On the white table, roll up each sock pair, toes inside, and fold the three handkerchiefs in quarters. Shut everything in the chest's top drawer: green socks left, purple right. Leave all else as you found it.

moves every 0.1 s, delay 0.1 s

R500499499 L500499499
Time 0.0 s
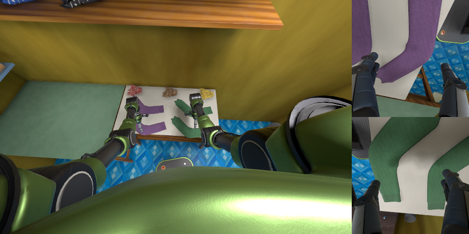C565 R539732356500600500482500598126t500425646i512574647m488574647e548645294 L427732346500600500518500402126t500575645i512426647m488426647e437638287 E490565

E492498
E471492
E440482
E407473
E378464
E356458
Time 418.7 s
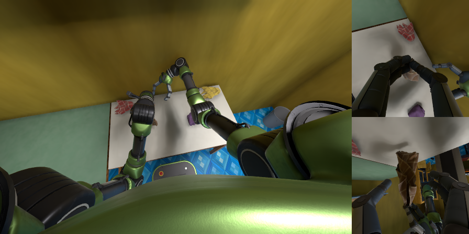C562 R474656374464559427590501456080t500451646i512547646m488548647e535624324 L452632345455579542537474589000t500507645i512493647m488493646e448651246 E489563

hold
hold
hold
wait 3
Rt500502500i500497500m500498500 L500499500500502500500
Rt500510500i500489500m500489500 L499499500500505500500
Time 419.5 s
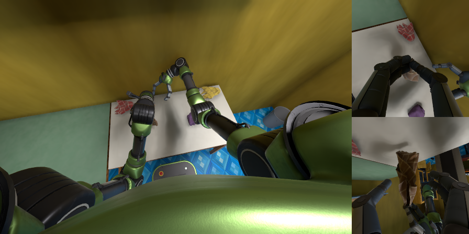C562 R474656374464559427590501456080t500451646i512547646m488548647e535624324 L452632345455579542537474589000t500507645i512493647m488493646e448651246 E489563

R499499499t500511500i500488500m500488500 L499499502500510501500
R499499499500499500500t500511500i500488500m500488500 L498499502501514501500
Rt500512500i500488500m500488500 L498499504501517502500
R499498499t500512500i500488500m500488500 L498499504501518502500
R499498498500499500500t500513500i500488500m500488500 L498499505501519502500
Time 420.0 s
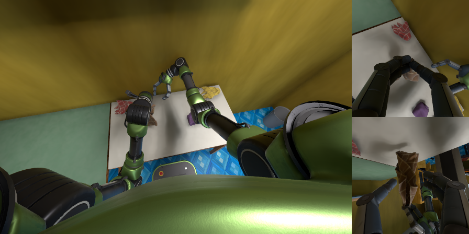C562 R474656374464559427590501456048t500466646i512531647m488532647e534623324 L452632346461578549551474582000t500507645i512493647m488493646e447651243 E489563

Rt500504499i500498500m500497500 L498499505501519502500
R499499498500499500500t500511497i500492498m500491498 L498499504501520502500
R499499499t500503500i500499500m500498500 L498499504502520502500
R498498499500499500500t500510497i500492498m500492498 L498498505502520502500
Rt500500501i500499501m500499501 L498498505501519502500
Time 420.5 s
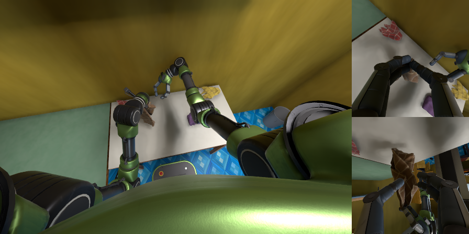C562 R473655374465558427590500457025t500479645i512522646m488521646e534623325 L451632349473576559572475565000t500507645i512493647m488493646e445652240 E489563

R499498499500498500500t500504499i500497500m500496499 L497498505501519502500
R499498499t500510497i500493498m500492498 L497499505501519502500
Rt500498501i500501500m500501500 L497499505501520502500
R499499498i500503501 L498499505501520502500
R499499498501499499500i500504502m500505502 L498499505501520502500
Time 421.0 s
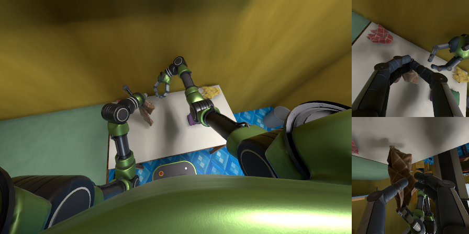C562 R473655374467558426591500459018t500482644i512518646m488517646e533622325 L450632352489575566588477540000t500507645i512493647m488493646e445651243 E489563

L498498505501519502500
R499498499500499500500 L498499506501519502500
R499498499500499500500 L498499506501519502500
Rt500499500 L498499506501520502500
R499499498500499500500 L498498505500519503500
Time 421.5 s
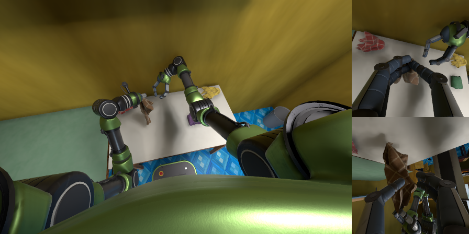C562 R472655374468559426592500460023t500480645i512520647m488520647e533621326 L450632354504574568596479518000t500507645i512493647m488493646e443651250 E489563

R499498498500499500500 L497498505500519503500
L498498505500518502500
R499498499500499500500 L498499504501515502500
L499499503501511501500
L500499501500507501500
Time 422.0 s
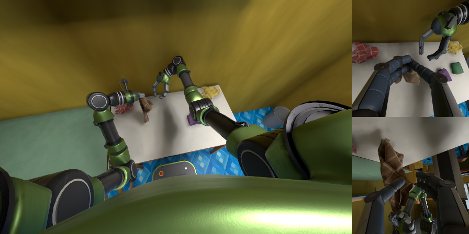C562 R472655374469559425592500461024t500479645i512520647m488520647e532621326 L449631356518574565598482494000t500507645i512493647m488493646e440649258 E489563

L500499500
hold
L500500499500500500500
hold
hold
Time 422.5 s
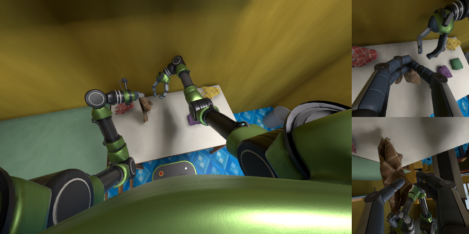C562 R472654374469559425592500462024t500479645i512520647m488520647e532621326 L449631357520574564598482489000t500507645i512493647m488493646e439649259 E489563

hold
hold
L501499499
hold
hold
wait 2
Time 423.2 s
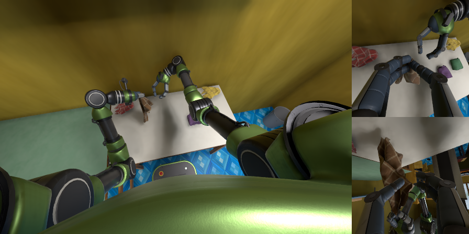C562 R472654374469559425592500462024t500479645i512520647m488520647e532621326 L449631357520574565598482489000t500507645i512493647m488493646e439649259 E489563

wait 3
R502499499503498500500t500502500i500498500m500498500
R503498499506496500500t500503499i500497499m500497499
R505497498512493500500t500502500i500498500m500498500
R507497498516491499500t500503499i500497499m500497499
R509497497519489499500t500499500i500501500m500501500
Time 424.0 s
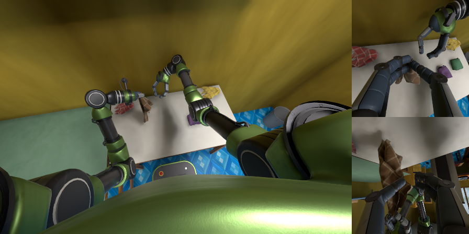C562 R473654374474566430595503468019t500481645i512517646m488517646e532622325 L449631357520574565598482489000t500507645i512493647m488493646e439649259 E489563

R509497497521488499500t500499500i500501500m500501500
R509496497521487499500t500499501
R509496497522487499500
R509497496522487499500
R508497496522487499500
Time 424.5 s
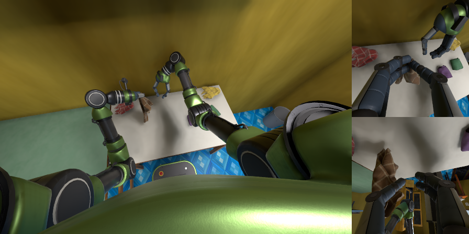C562 R477654374485585449599509486020t500481645i512518646m488518646e532626320 L449631357520574565598482489000t500507645i512493647m488493646e439649259 E489563

R507497495522487499500
R507497495522487499500
R506497494522487500500
R505498493522487500500
R504498493521487502500
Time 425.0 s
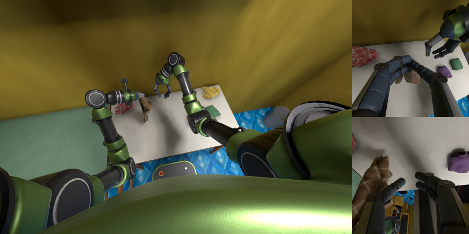C562 R479653373492597476599510507020t500481646i512518646m488518646e532632313 L449631357520574565598482489000t500507645i512493647m488493646e439649259 E489563

R504498492520486505500
R504498492520486507500
R504498491520486508500
R504499490520486508500
R504499490519486508500
